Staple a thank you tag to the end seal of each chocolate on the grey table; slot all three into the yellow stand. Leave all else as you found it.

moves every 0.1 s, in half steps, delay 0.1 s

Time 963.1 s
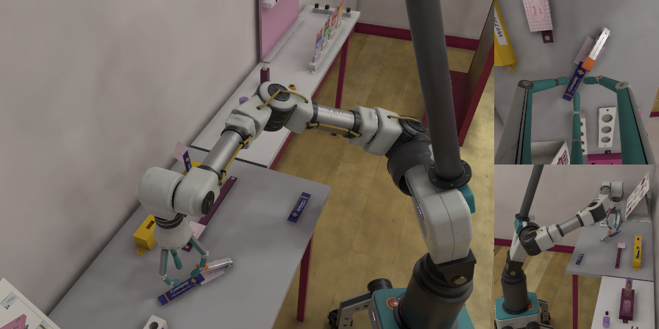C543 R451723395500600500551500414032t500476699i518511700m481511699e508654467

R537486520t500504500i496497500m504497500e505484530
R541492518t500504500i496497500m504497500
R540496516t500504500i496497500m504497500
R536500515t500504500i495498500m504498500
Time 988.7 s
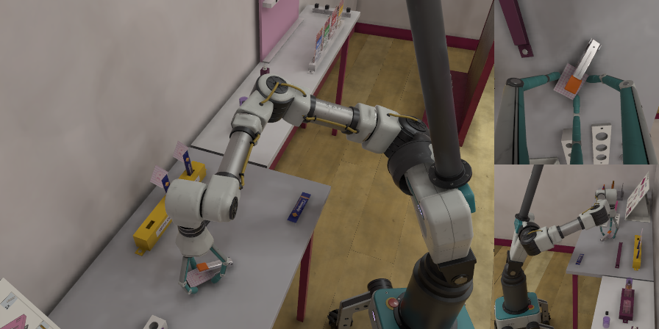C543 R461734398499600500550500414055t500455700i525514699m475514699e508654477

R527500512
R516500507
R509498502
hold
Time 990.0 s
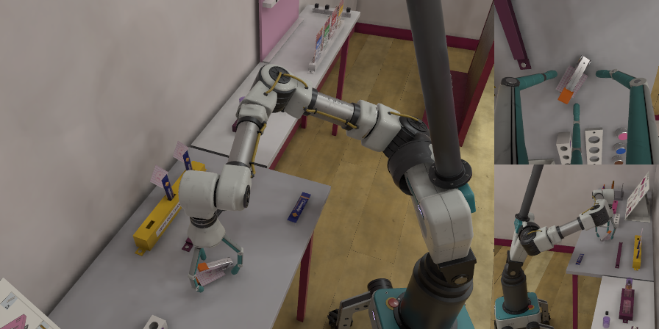C543 R468731402500600500552500415091t500448699i545526699m455526699e510651484

R574468568502472500500
R582474576500468500500
R586482581500466500500e532496599
R585488586502468500500e538496596
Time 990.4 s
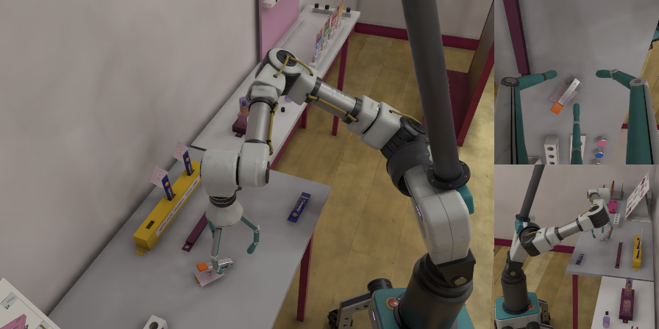C543 R479726412499600500565500424091t500448699i545526699m455526699e514647498

R583492586502468498500e540504596
R583494588502468498500e542514599
R579498589502468498500e546518598
R577498587502468500500e552518597
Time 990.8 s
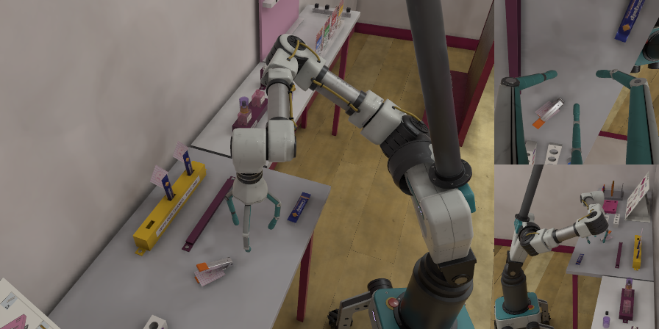C543 R493724428499600500579500438091t500448699i545526699m455526699e522647515

R573500578502474500500e550520585
R564502566502478498500e545520572
R549504546502486498500
R533504528
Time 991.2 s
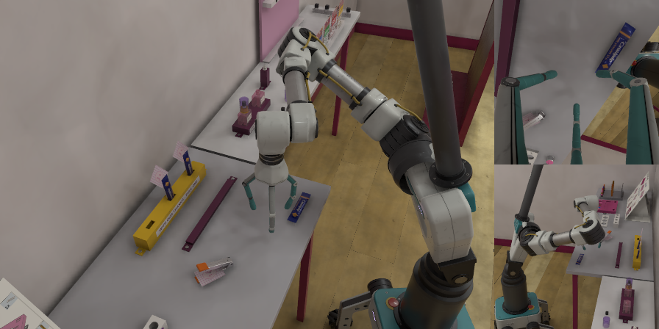C543 R506724442499600500588501452091t500448699i545526699m455526699e530649530

R519500512
hold
hold
hold
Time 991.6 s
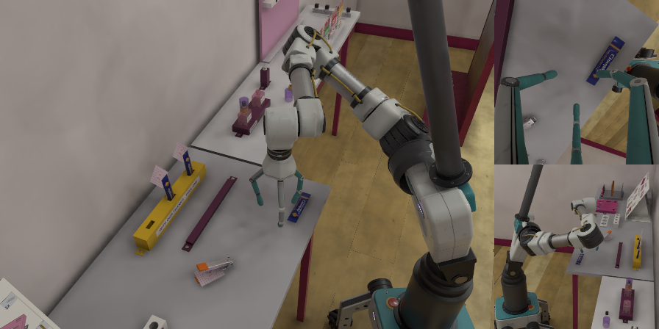C543 R510725446500600500589500455091t500448699i545526699m455526699e533650534

hold
hold
hold
R501498496
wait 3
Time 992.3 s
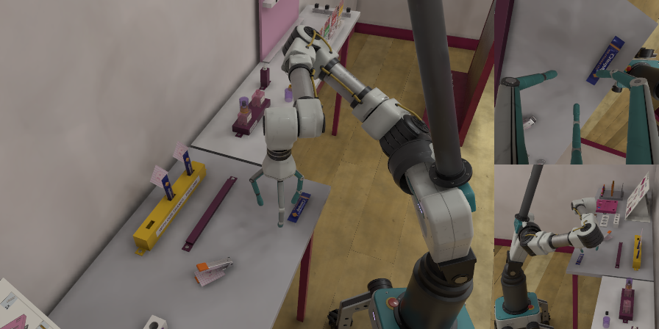C543 R510725446500600500589500455091t500448699i545526699m455526699e533650534

hold
B496498500
B485491500
R504496501 B472483500
B464478500
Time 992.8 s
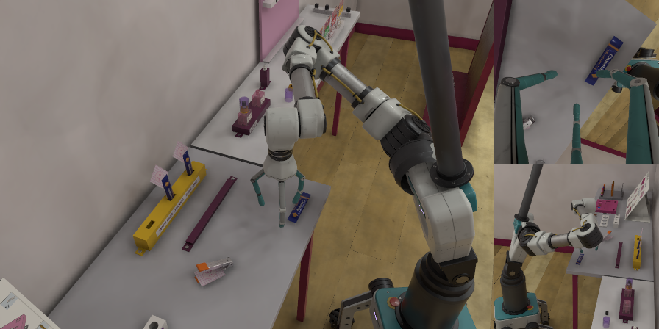C543 R512725447501600501589500455091t500448699i545526699m455526699e536650536

B465479500
B474485500
B488494500
hold
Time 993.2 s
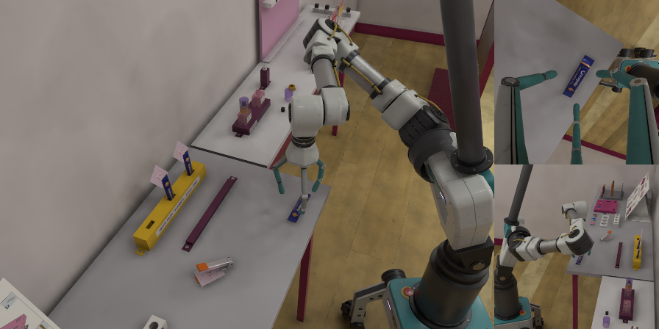C543 R526725458500600500589500455091t500448699i545526699m455526699e550650545

hold
hold
hold
hold
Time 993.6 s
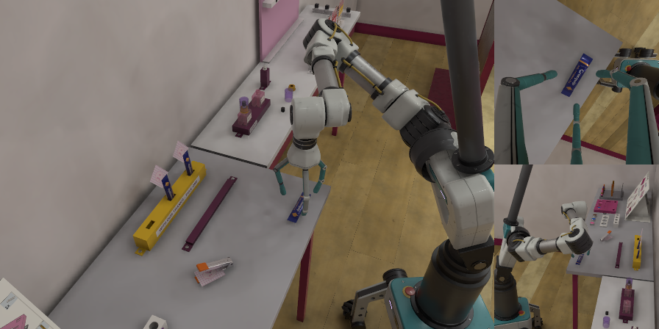C543 R527725455500600501589500455091t500448699i545526699m455526699e549650544

hold
hold
hold
R502498498
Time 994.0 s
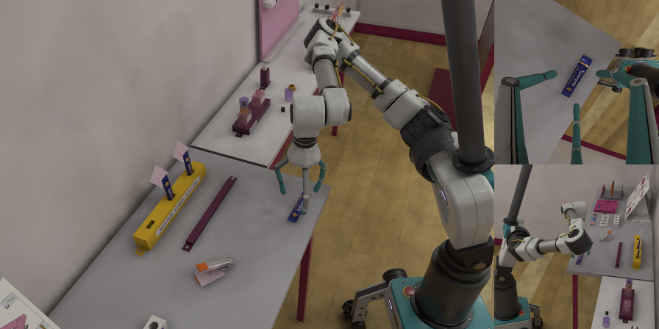C543 R526725457500600500589500455091t500448699i545526699m455526699e550650545

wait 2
R502502498t500506500i495497500m505497500
R503508497t500512500i490494500m510495500
R504520499t500512500i489494500m511494500
R504530499t500512500i490494500m510494500
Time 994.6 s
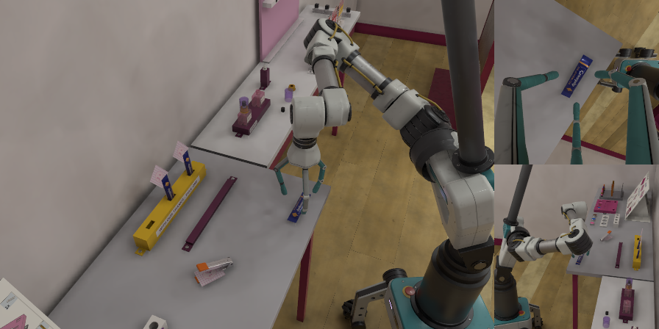C543 R526726456500600500589500455080t500454699i540523699m459523699e549650545

R504536499t500502500i497499500m503498500
R506538499t500507499i491495498m508495498
R504530499t500503500i497498500m503498500
R503520497t500504500i496497500m504498500
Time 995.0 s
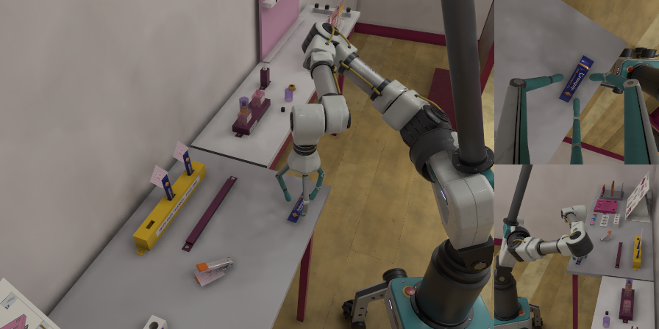C543 R527732457500600500589500455060t500463699i531518699m468518699e548653545

Rt500508499i490494499m510494499
R503502497t500500501i501501501m500500501
Ri503502501
Rt500495501
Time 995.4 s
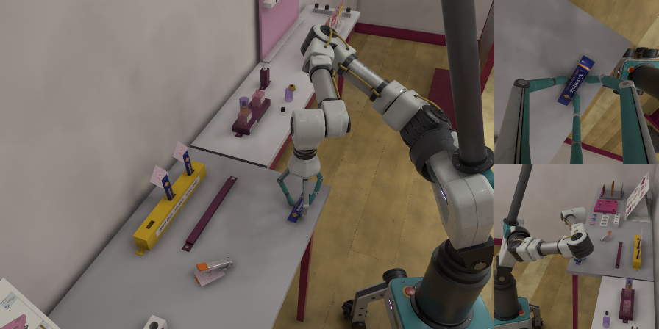C543 R527735456500600500589500455041t500471698i523513698m477513698e547655545

hold
Rt500505500i495497500m506497500
Rt500504501i496498501m505498501
Rt500504501i496498501m505498501
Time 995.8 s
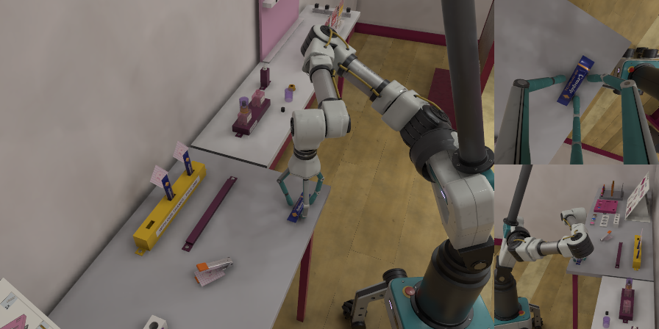C543 R527735456500600500589500455047t500470700i526515700m474515700e547655545

Rt500505501i495497501m504497501
Rt500506500i494497500m505497500
Rt500507500i494496500m505496500
Rt500508499i494496499
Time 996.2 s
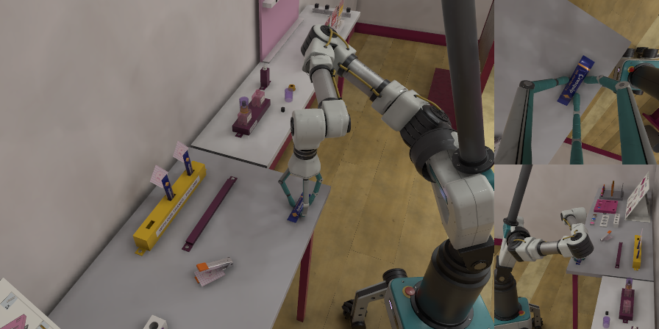C543 R527734456500600500589500455036t500475701i520512701m479512701e547655545

Rt500509498i493495499
Rt500510498
Ri496495499
Rt500510498i498494499
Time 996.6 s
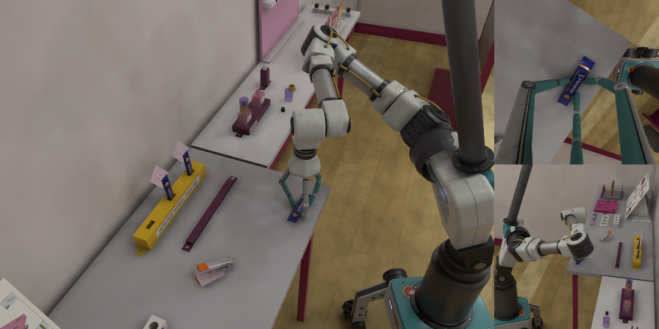C543 R527734456500600500589500455032t500477701i517512701m479512701e548655545

Rm502498500
Rt500510497
R502500500500498500500
hold
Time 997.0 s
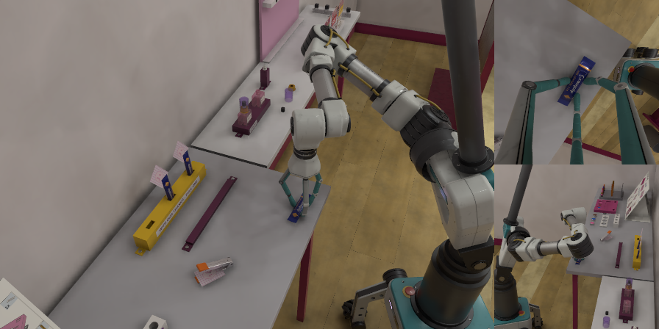C543 R527734456500600500589500455032t500478701i518513701m479513701e548655545

hold
R503496497
R501488496
R494476491e500486492
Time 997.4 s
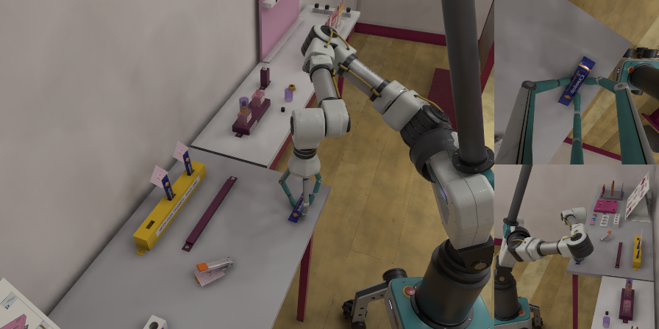C543 R527734457500600500590500456033t500479700i518513701m479514702e548655546

R482464485t500507499
R473458479t500508499
R468456476t500508498
R471464478t500510497
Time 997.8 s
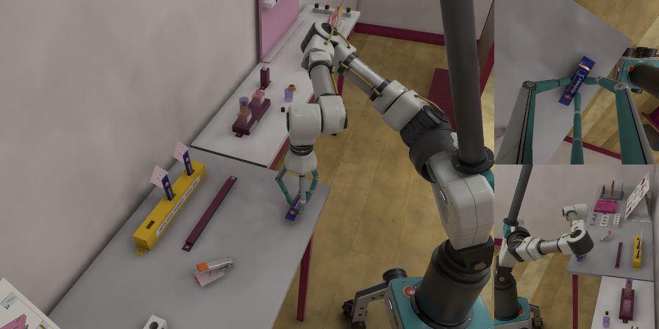C543 R524729454500600500590500456033t500479701i518513701m480514702e547652543

R478474484
R490486490
R497492495
hold
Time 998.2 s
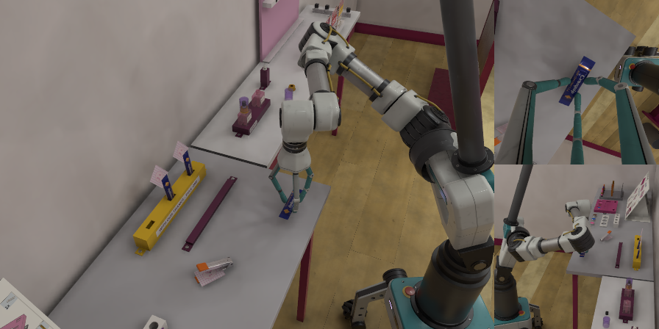C543 R520725452500600500590500456033t500480700i518513701m480515702e545650540

hold
hold
B504502500
B515508500
B528515500
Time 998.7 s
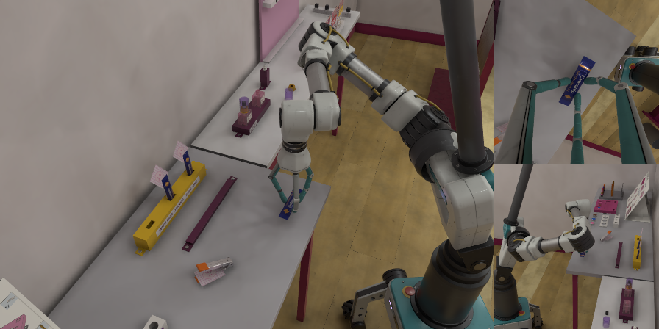C543 R520725452500600500590500456033t500480700i518513701m480515702e545650539

B537520500
B537521500
B529516500
B515508501
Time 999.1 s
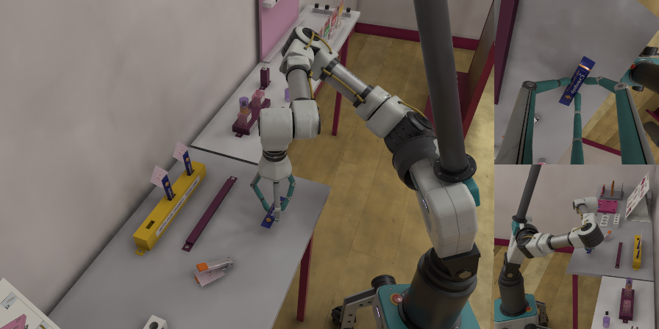C543 R505725443500600500590500456033t500480700i518513701m480515702e531650530

hold
hold
hold
hold
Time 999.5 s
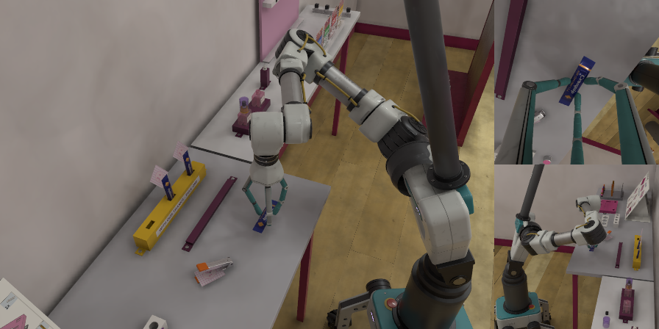C543 R502724441500600500590500456033t500480700i518513701m480515702e528650530

hold
hold
hold
hold
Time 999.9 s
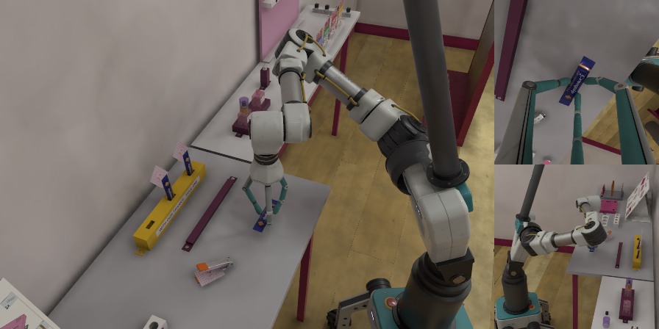C543 R502725441500600500590500456033t500480700i518513701m480515702e527650529

hold
R490496494500502500500
R476496485500504500500
R451496472500510500500
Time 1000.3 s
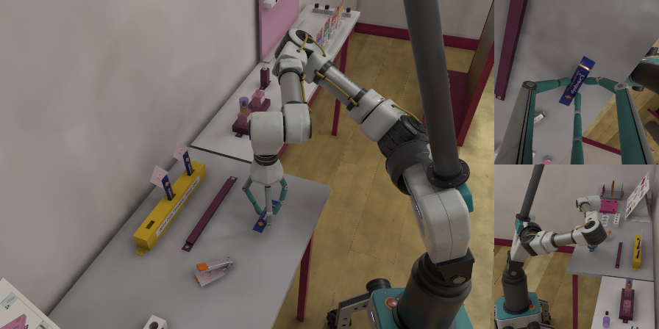C543 R502725441500600500590500456033t500480700i518513701m480515702e527650529

R430496460500514500500
R407498449500520500500e458500438
R389500443500522502500e453504424
R380500439500524502500e450506415
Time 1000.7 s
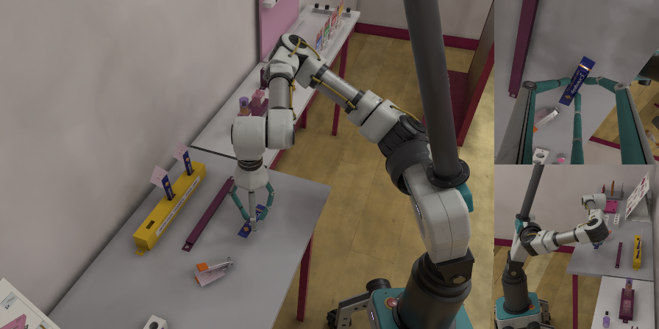C543 R491724435501600500586499449033t500480700i518513701m480515702e522650521

R377504437500524502500e450516411
R377508437500524502500e452518404
R379508435500524502500e454522395
R382510432500524502500e459524388
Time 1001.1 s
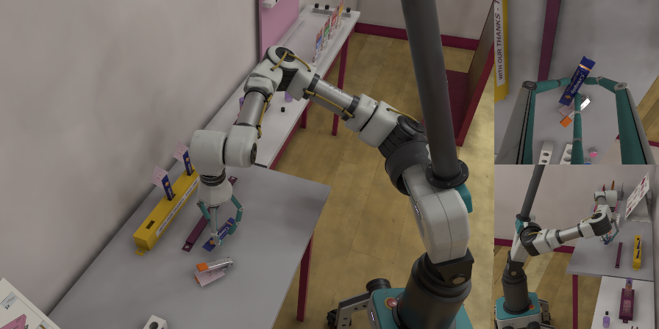C543 R469725425501600500578499437033t500480700i518513701m480515702e513652505

R382512430500524502500e463530379
R386514427499524504500e465536369
R394510421499524504500e474540356
R419508411499522504500e484540352
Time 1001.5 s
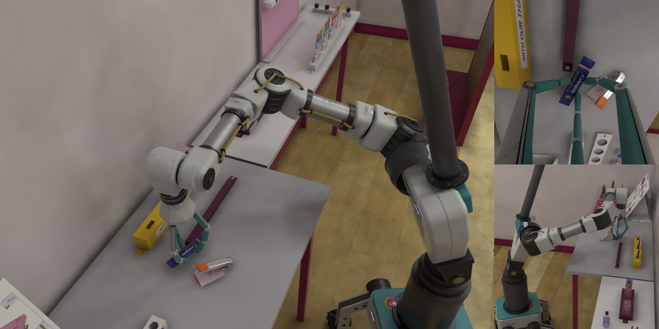C543 R448728413501600500568499426033t500480700i518513701m480515702e506656484

R447506407500522502500e499536355
R488502410500522502500
R520498422501520504500
R539498444501516504500
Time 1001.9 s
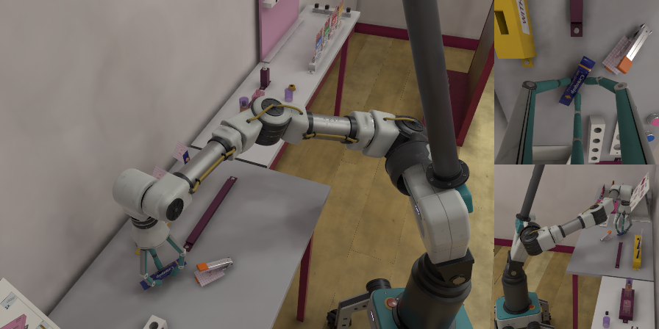C543 R437729397501600500557500418033t500480700i518513701m480515702e505661460

R542502466498512502500
R531506483
R517508494
R508504498
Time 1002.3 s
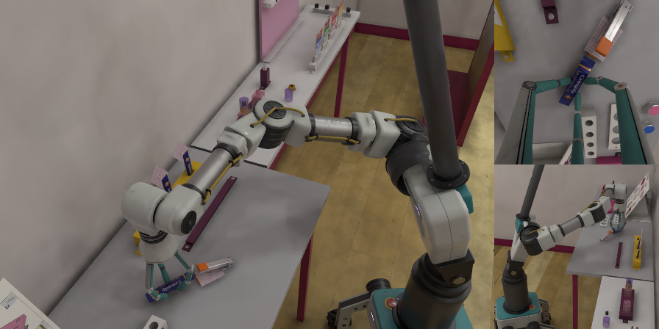C543 R443730390500600500550500414033t500480700i518513701m480515702e506660458

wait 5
R504498499
hold
R504498499
hold
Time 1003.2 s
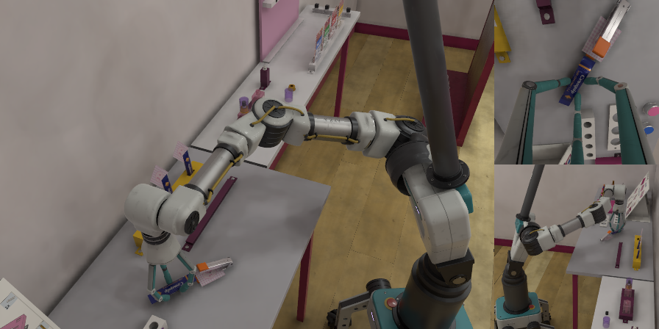C543 R443731390500600500550500413033t500480700i518513701m480515702e505660459

hold
R506500501502502500500
R509502504502504500500
R514506507502506500500
R517508511500508500500
R517510511500508500500e498500517
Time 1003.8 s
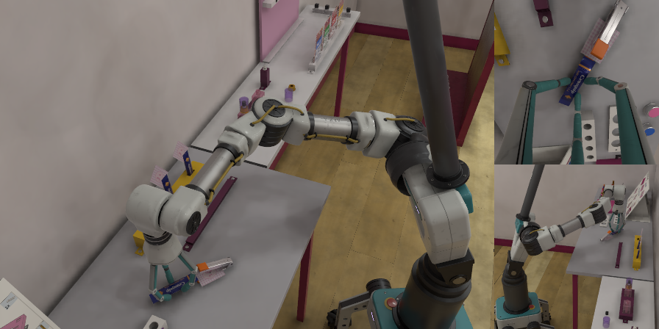C543 R444732391500600500548500413033t500480700i518513701m480515702e505660460

R514510509500508500500e499498513
R511508504
R506508501
hold
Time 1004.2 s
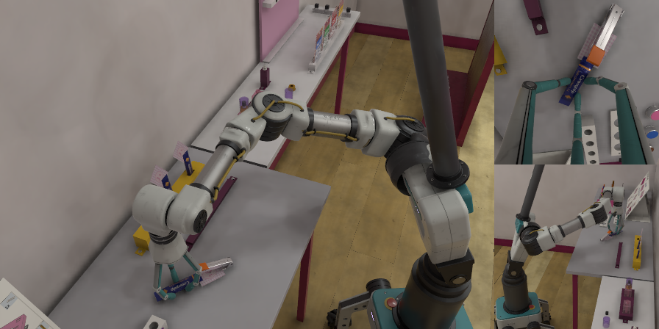C543 R447734392500600500545500411033t500480700i518513701m480515702e505659464

hold
R504498499t500507499
Rt500509498
hold
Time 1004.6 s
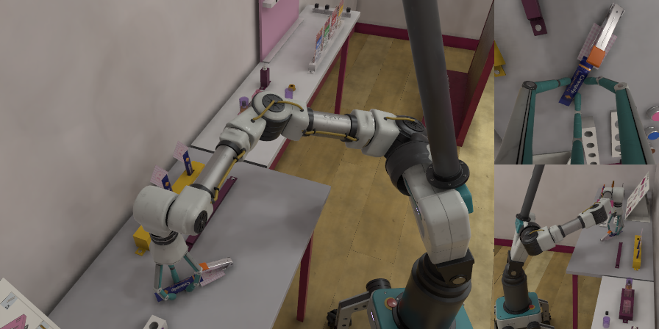C543 R447734392500600500544500410033t500479701i519513701m480515702e505659464

Rt500507498i498495499m501497500
R502496500t500502500i499498500m500499500
R502494500t500499500i501500500m499500500
R502492498t500498500i501500500m499501500
R503488497t500498500i502501500m498501500
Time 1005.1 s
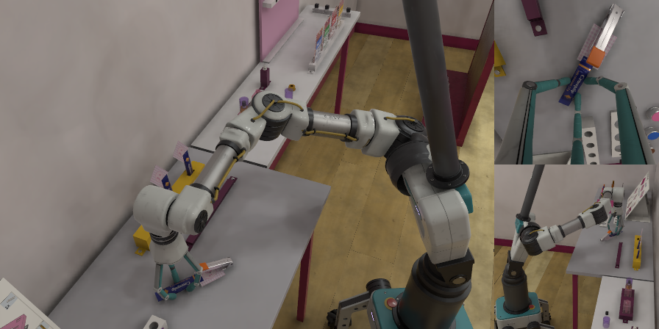C543 R447734392500600500544500410034t500478701i519514702m480515702e505659464

R503480497t500498500i503501500m497501500
R504474499t500495499i505502499m495502499
R502474500t500492499i507503499m493502499
R502478500t500493499i506502498m495501498
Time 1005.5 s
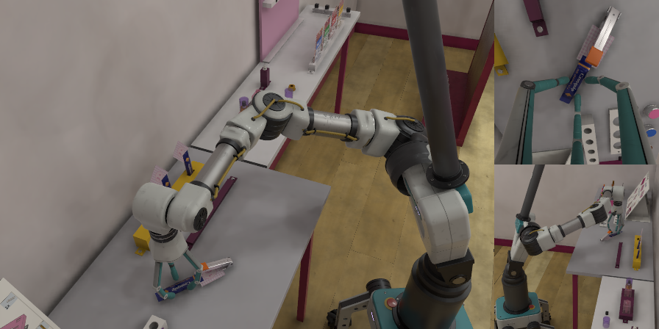C543 R447731392500600500544500410041t500475701i522515701m476516702e505658464

R502486498i503500499m498499499
Rt500499499i501499499
hold
Rt500501500
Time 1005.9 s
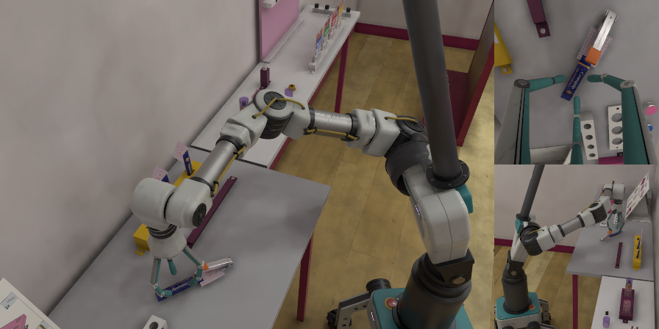C543 R447729392500600500544500410051t500468699i527516700m472517700e506657464

Rm501499499
R504496499t500502500i497498500m503498499
R504494501t500505500i496497500m505497500
R507488503500498502500t500505500i496497500
R511480506500496502500t500505500i496497500m504498500
R516472509500494502500t500505500i495498500m505497500
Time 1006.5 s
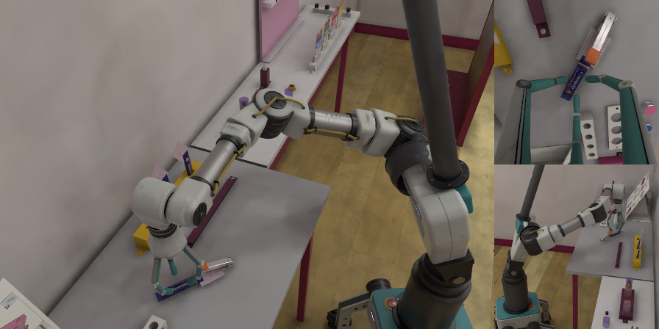C543 R447728393500600500545500411042t500473700i524513700m476514700e506657464

R523468513500494500500t500505500i495498500m505497500
R528466514500492500500t500505500i495498500m504497500e507478521
R533470517t500505500i496497500m505497500
R537476518500496500500t500505500i496497500m505497500
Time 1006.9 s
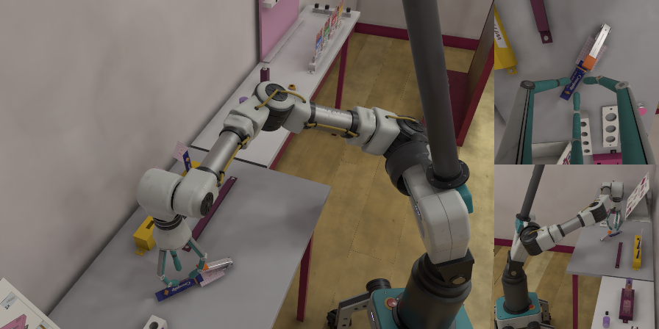C543 R450724395499600500548501412029t500479700i518511700m482511700e507653468

R541486520t500505500i496497500m505497500
R541492520t500505500i496498500m505497500
R541496518t500505500i496498500m505497500
R536498515t500505500i496498500m505497500
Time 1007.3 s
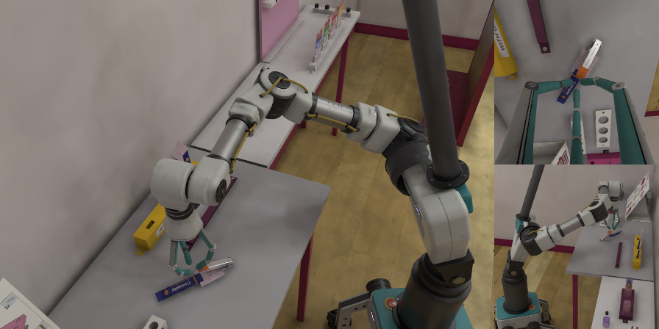C543 R456721398499600500550501413016t500486700i513507699m488507700e508650475

R527500510t500504500i496498500
R520500506t500505499i494496498m507496498
Rt500515494i481489491m519489491
R506498501t500500501i499500500m499501500
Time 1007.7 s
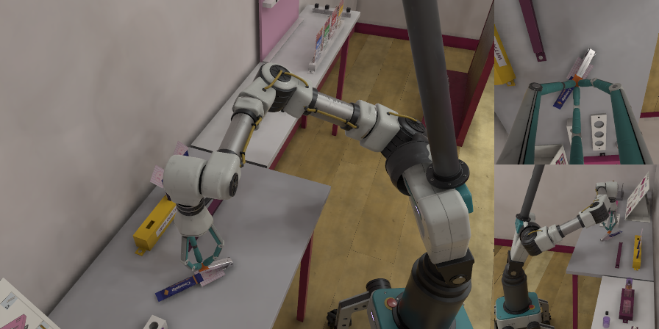C543 R461721401499600500550501413004t500492699i508504699m494504699e509649480

Rt500498501m497502501
hold
hold
R502506498
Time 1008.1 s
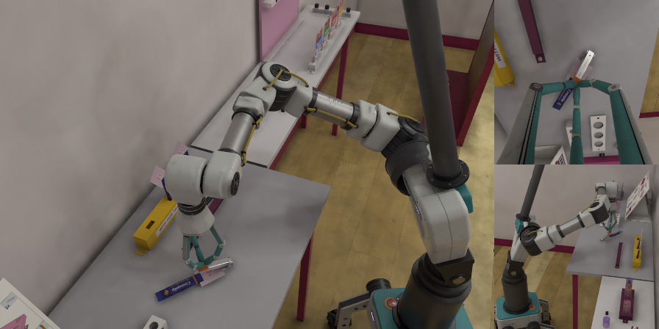C543 R462721401500600500550500413003t500492699i507504699m493504699e509649481

R501512496
R499524494e495512495
R497530495
R495532495
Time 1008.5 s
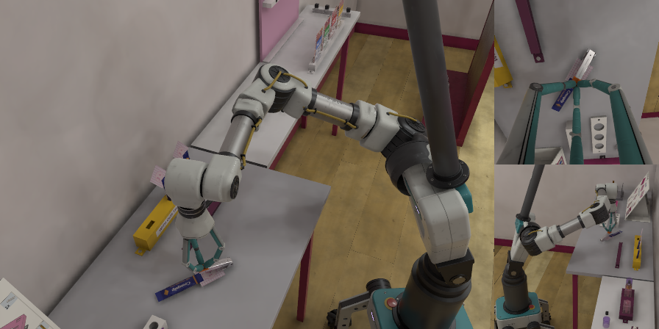C543 R461724400500600500550500413003t500492699i507504699m493504699e509650480

R495534495
R495532495500500498500
R499528496m498500501
R500528498
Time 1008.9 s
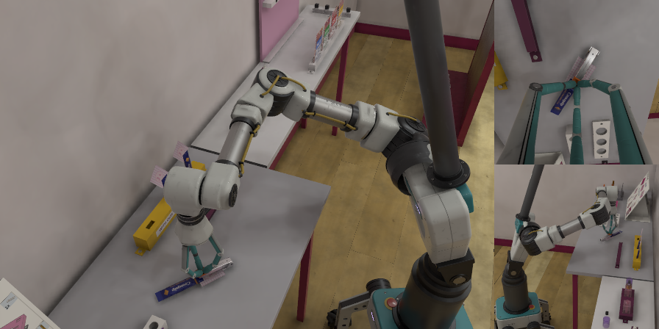C543 R460728400500600500549500413002t500492699i507504699m494504698e507652479

R500530498t500499501
hold
Rt500503499i495497498m504497499
Rt500509496i487492494m512492495
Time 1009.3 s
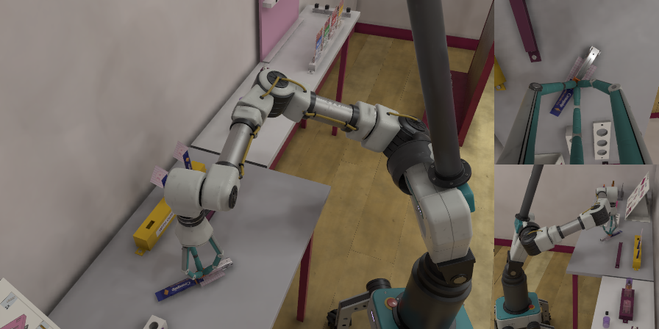C543 R460729400499600500549500413002t500492699i507504699m494504698e507653479

Rt500515494i480488490m519488491
Rt500519492i474485487m524485488
Rt500527487i464480479m534480480
R504510499t500529486i462479477m536479478
R504500499
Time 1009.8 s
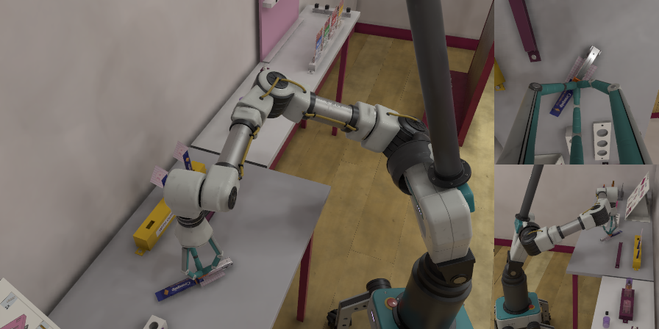C543 R460730400500600500550500413000t500496696i504502697m497502696e507654479

R506486501e504490501
R509472502
R513462503
R511458504i463479477
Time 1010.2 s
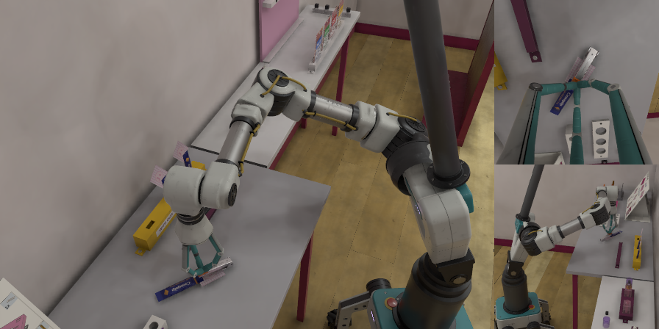C543 R461727400500600500550500413000t500496696i504502697m497503696e508652479

R509458502t500521491i471484484m527483485
R506468501t500513496i480489491m518488492
R502480500t500511496i483491492m515490493
Rt500514495i479489490m519488491
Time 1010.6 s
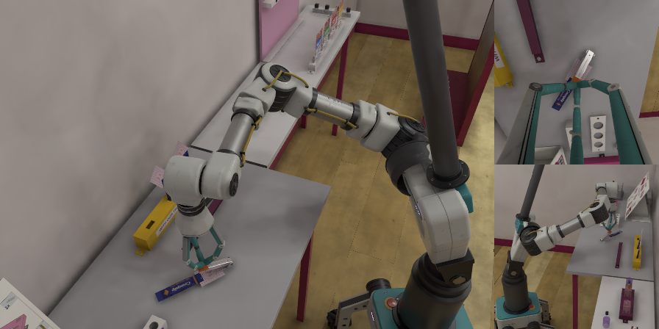C543 R462721401500600500550500413000t500495697i505502698m497503697e509649480

Rt500516493i477488489m521487489
Rt500517493i476487488m522487488
Rm523486488
Rt500483502i509506502m490505502
hold
Rt500482502
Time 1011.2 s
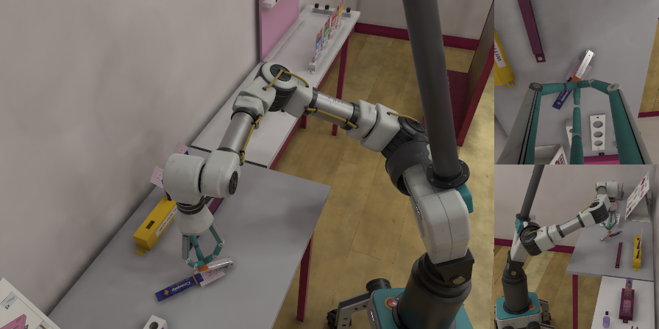C543 R462720401500600500550500413000t500493697i505502698m496502697e509648480

Rt500481501
Rt500482500
Rt500486500
hold
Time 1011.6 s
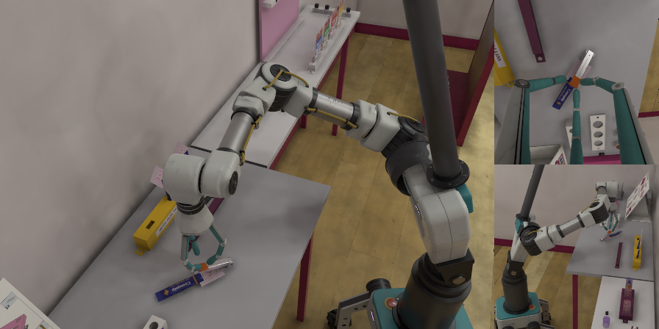C543 R462720401500600500550500413027t500469699i513507700m487507699e509649480

hold
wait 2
R499500494
R491502488
R481506478500502500500
